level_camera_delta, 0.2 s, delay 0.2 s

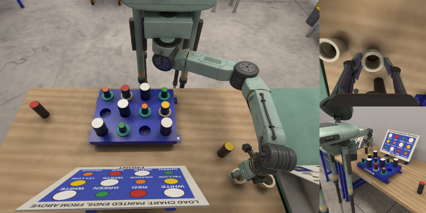R 344 722 143, 0 100 0, -99 0 -15, 57. Base. Camera 770, 3 84 54, 100 -3 0

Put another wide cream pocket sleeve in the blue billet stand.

R499486500500500500490
